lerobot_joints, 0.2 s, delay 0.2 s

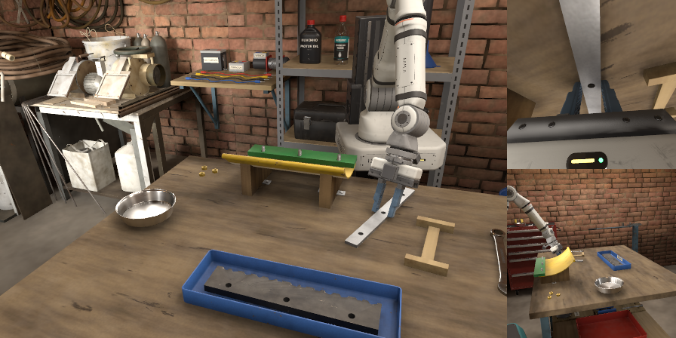R joints 6 27 120 -50 18 79, 578 -104 16, 32 -27 -91, 63 78 -1, 30. Torso joints 421. Base. Camera 1416 -352 529, -90 -7 -43, -6 100 -4
{"j1.pos": 5.6, "j2.pos": 27.2, "j3.pos": 120.1, "j4.pos": -50.2, "j5.pos": 17.8, "j6.pos": 79.4, "grip.pos": 27, "t1.pos": 421.2, "forward.pos": 0.0, "left.pos": 0.0, "turn_left.pos": 0.0}

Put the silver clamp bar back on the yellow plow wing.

{"j1.pos": 5.4, "j2.pos": 21.4, "j3.pos": 118.7, "j4.pos": -38.1, "j5.pos": 23.9, "j6.pos": 68.9, "grip.pos": 13, "t1.pos": 421.4, "forward.pos": 0.1, "left.pos": 0.0, "turn_left.pos": 0.0}
